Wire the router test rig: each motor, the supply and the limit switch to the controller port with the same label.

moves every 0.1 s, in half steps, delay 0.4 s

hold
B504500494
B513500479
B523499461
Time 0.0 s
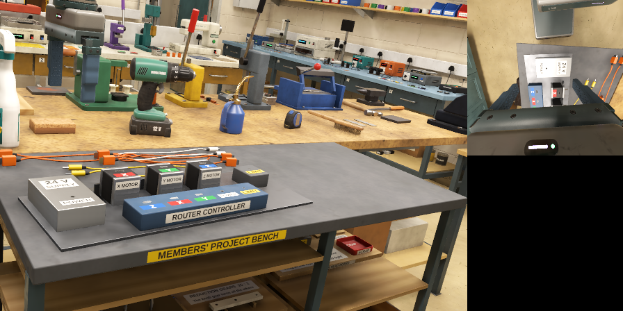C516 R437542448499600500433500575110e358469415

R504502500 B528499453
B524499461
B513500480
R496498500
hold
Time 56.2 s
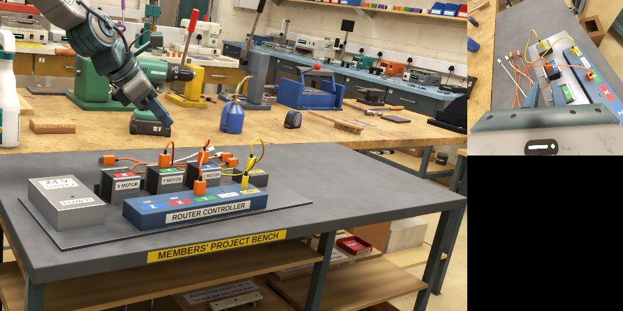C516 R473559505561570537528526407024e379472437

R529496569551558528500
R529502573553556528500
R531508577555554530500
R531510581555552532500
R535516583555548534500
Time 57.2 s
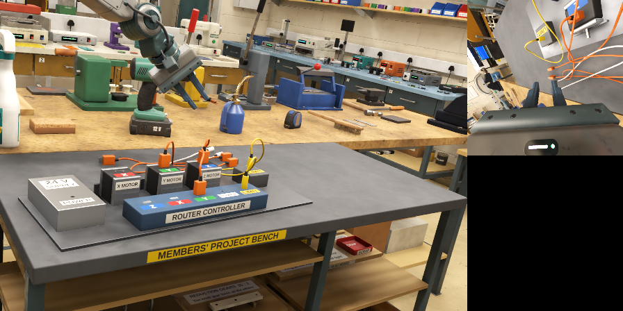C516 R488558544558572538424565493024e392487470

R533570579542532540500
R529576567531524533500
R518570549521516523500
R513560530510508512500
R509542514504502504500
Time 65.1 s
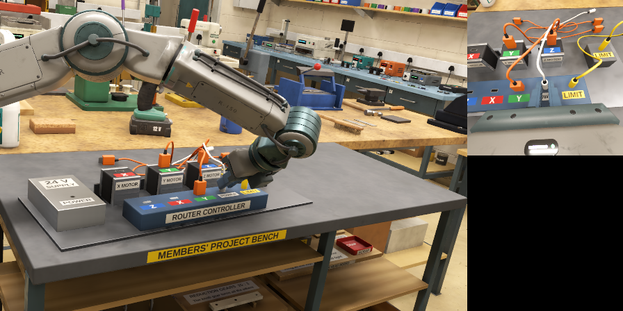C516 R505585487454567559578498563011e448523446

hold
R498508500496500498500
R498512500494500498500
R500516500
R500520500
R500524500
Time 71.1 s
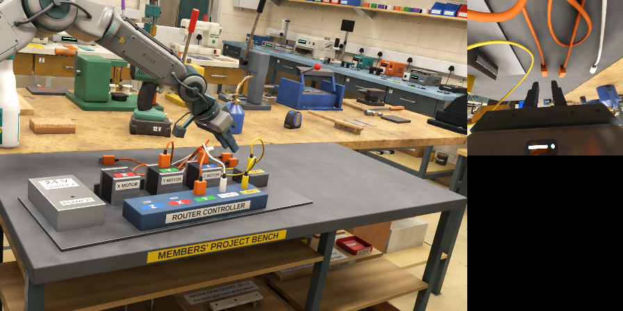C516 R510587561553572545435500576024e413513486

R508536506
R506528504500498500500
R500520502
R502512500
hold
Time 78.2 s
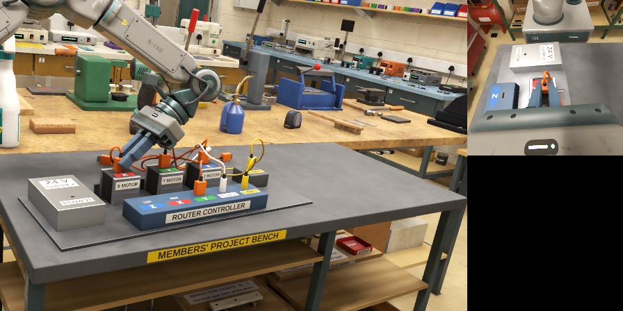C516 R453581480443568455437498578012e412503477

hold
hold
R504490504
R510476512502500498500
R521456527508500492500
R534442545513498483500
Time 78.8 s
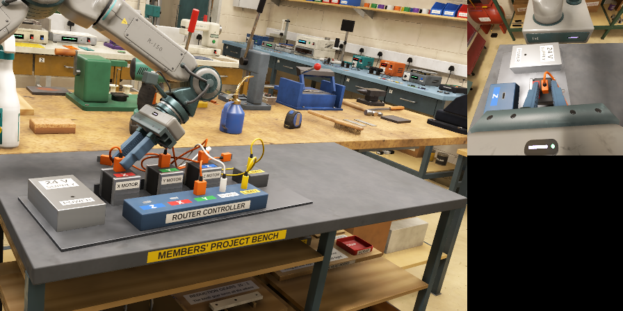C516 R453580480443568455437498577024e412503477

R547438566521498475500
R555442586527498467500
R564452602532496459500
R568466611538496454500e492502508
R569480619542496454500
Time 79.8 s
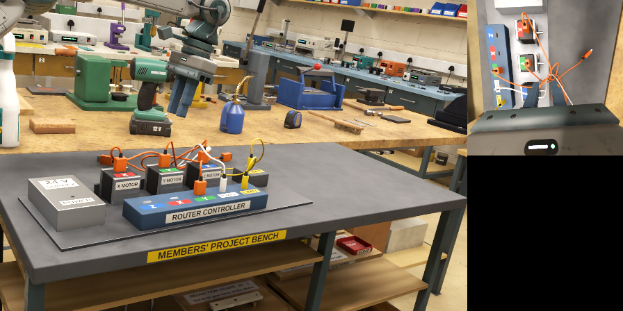C516 R479559520490599492433499574024e411502477

R561546616544496454500
R554556606540496458500
R546568588533498465500
R535576571527498473500e511542530
R522572547517498483500
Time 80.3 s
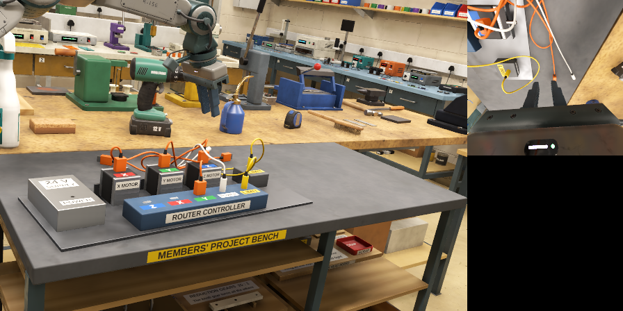C516 R496566553532589532430500571024e408505482

R513564528510500490500
R507544514
R500526506
R500510500
R500504498
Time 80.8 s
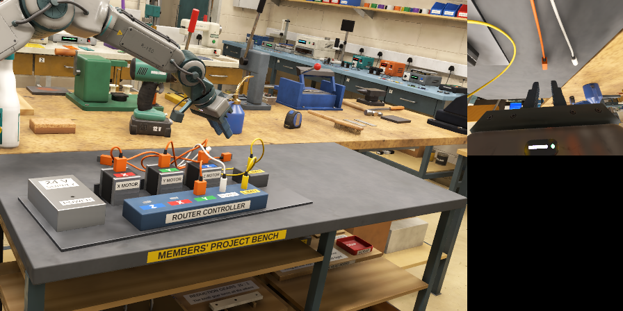C516 R505584570548572549429500570024e411515488

hold
hold
R500508502
R504518502
R506530504500502500500
R508536506500504500500
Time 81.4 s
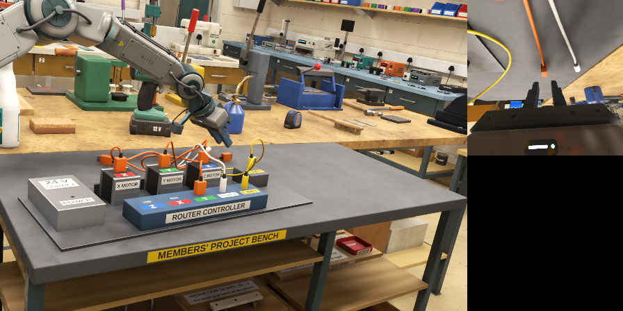C516 R505587571549572550429500570024e412516489

R506534508500504500500
R506530506
R504518502
R502510500
R500504500
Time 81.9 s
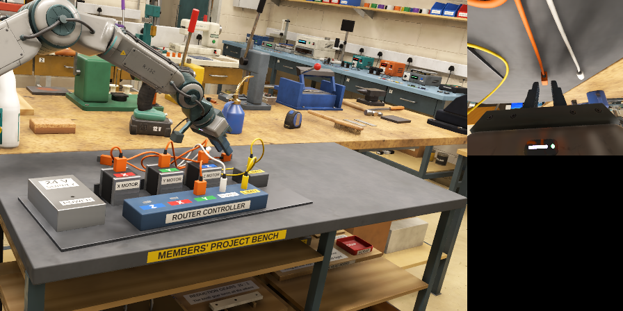C516 R507595572550572548430500572024e414522491

hold
hold
R500498498500500500476
hold
hold
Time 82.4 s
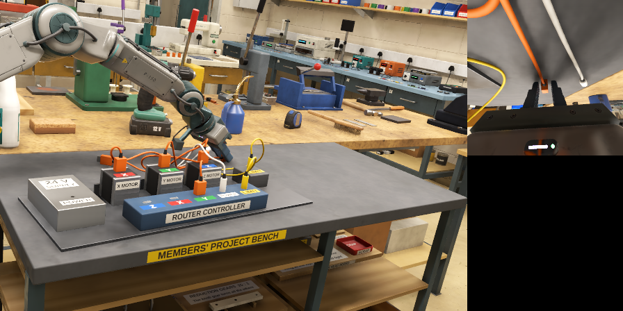C516 R507598573550572548431500572024e415524492

hold
hold
R500500500
hold
hold
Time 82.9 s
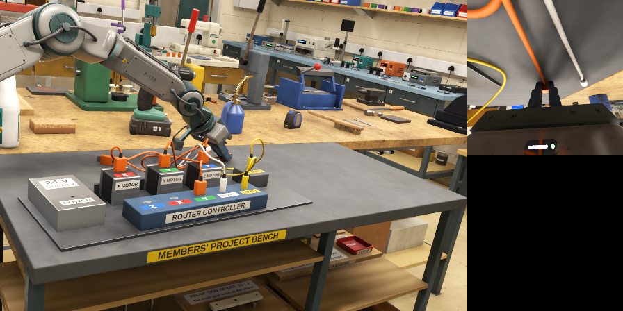C516 R507598573550572548431500572012e415524492

R500486498
R498468494502502502500
R495442484506508506500
R493422472510516512500
R490408456519530519500
R486406441527542525500
R483416427535552533500
R483430419539558536500
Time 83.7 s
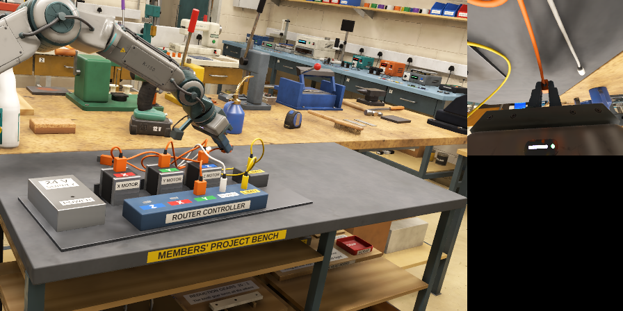C516 R506587569550572548435494576012e412516489

R483446417542560538500
R481458415542560538500
R481466413542560538500
R481472413543560536500e460456460
R480480411543560536500e462460459
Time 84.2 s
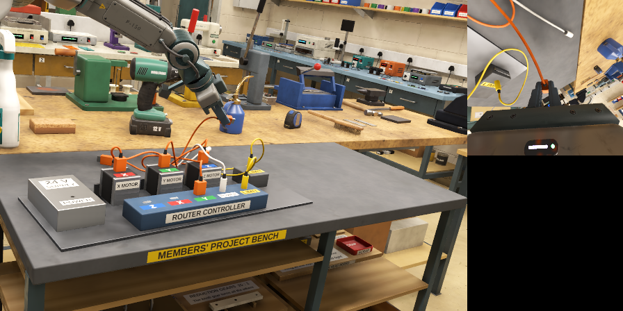C516 R502566550551572547486453587012e400496478

R480484411542560538500e468462457
R480488411542560538500e472466453
R480494411543560536500e474468451
R478500411543560536500
R478504409543560536500
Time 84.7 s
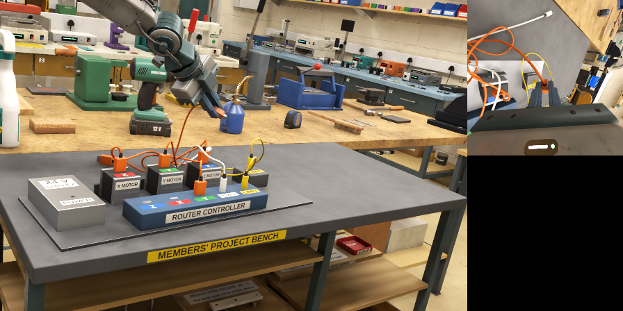C516 R496558526553571546550430551012e390484465

R480510409543560536500
R480514409543560536500
R478522409543560536500
R478532409543560536500
R479544413541554532500
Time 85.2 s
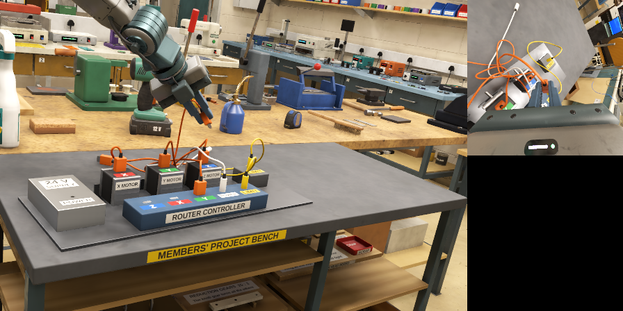C516 R491558501554571545583447483012e384476451

R481554421535546527500
R485560435523532519500
R488562452512520512500e523512527
R493554472506510506500
R496540488
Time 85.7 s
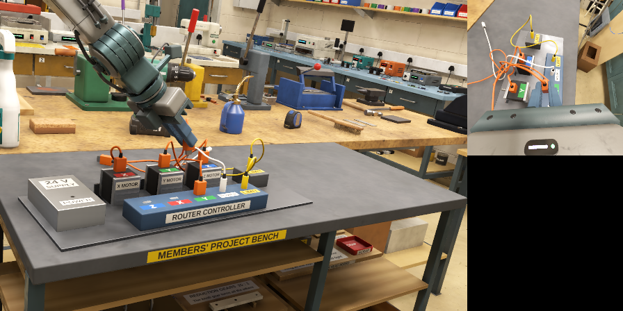C516 R485568477555570544569490429012e384473440

R500526494
R500516500
hold
R500500500
hold
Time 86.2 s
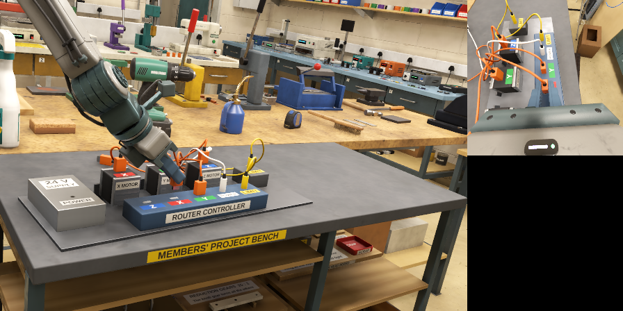C516 R483581470556571543562499422012e389476447

hold
R500500500
R500504502502498500500
R498508502504498500500
R498510502
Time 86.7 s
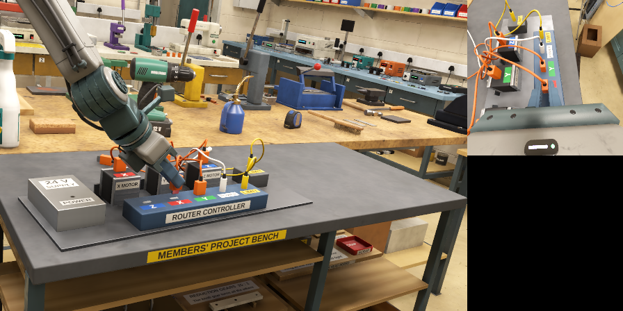C516 R483582470556571543563499422012e390476448

R500510500
R500510500
R500512500
R500512498
R500514498
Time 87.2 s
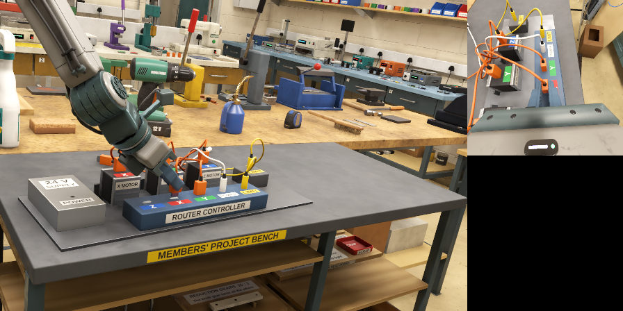C516 R483584470555570545563500423012e392477450

R500516500
R500520500
R500522500
R500526500
R500530500
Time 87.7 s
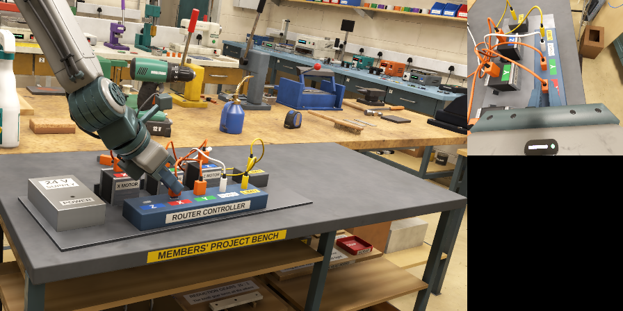C516 R483585470556569546563500423012e393478452

R500526500
hold
hold
R500524500
R500520500
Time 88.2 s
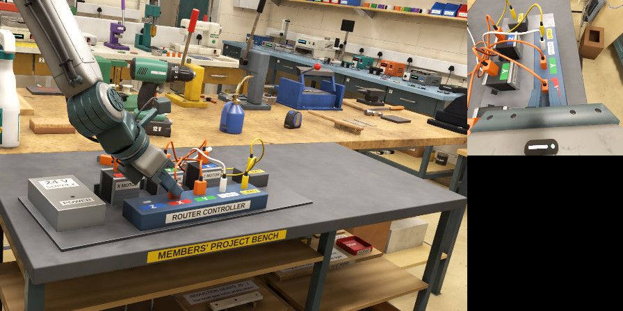C516 R483586470557568546563500423012e394479453

R500512500
R500506500
R500502500
R500498500
hold
R500498500500500500512
hold
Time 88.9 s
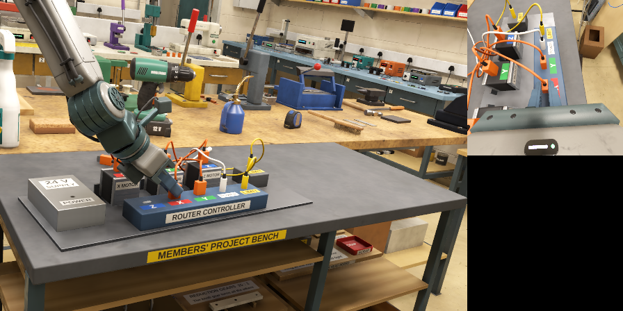C516 R483586470556569546563500423012e393479452

hold
hold
hold
hold
R496488498
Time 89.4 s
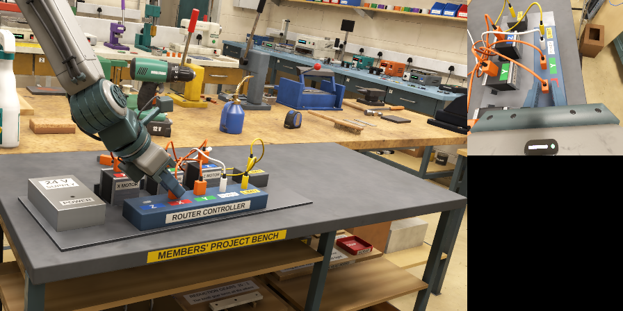C516 R483586470555570545563500422024e393478452

R492472500
R486448509498496498500
R485430523494488494500
R486422541485476487500
R488424559477464481500
R495438572469452475500
R501454580463442469500
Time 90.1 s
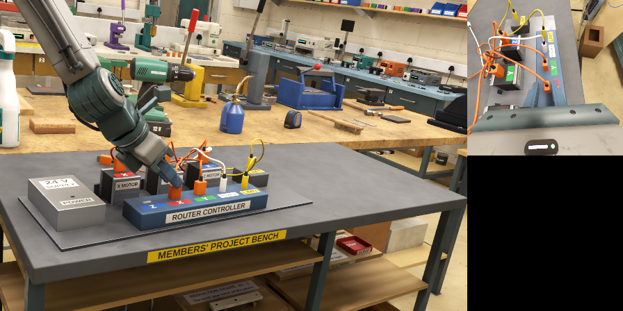C516 R481578472555570546565498424024e385473441

R503468586461438468500
R505476586463436465500
R507482586465436465500
R509488586467436463500e514516553
R507492588467436463500
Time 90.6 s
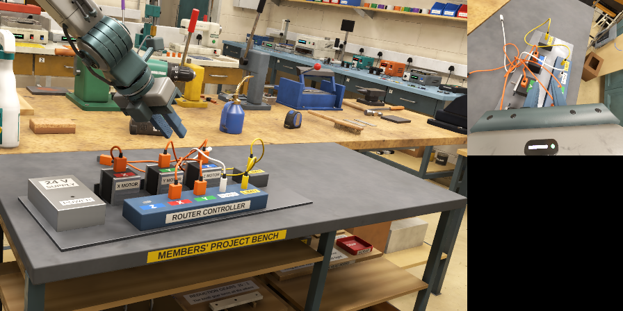C516 R479561490551571549586465462024e380472437

R509496588467436463500
R511500586468436461500
R511502586470436461500
R511504588472436459500
R513508588474436459500
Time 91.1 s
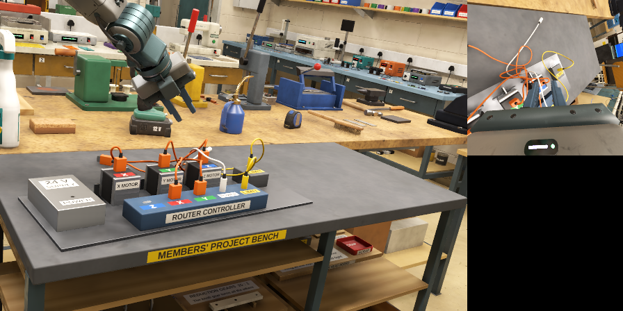C516 R481557514543572554570435530024e384476451

R513512586474436459500
R513514586474436457500
R511518588476436457500
R513522586476436457500e538546547
R515526585478436455500e540550546
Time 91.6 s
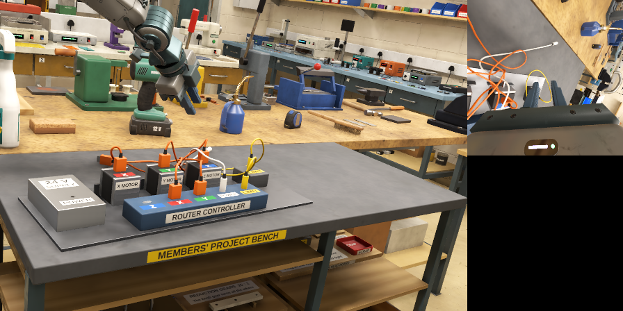C516 R484559537536572559510434575024e393484464

R511532588480436455500e544556544
R515540585482438455500
R515548581482440457500
R513556574487448463500
R511562564491458470500
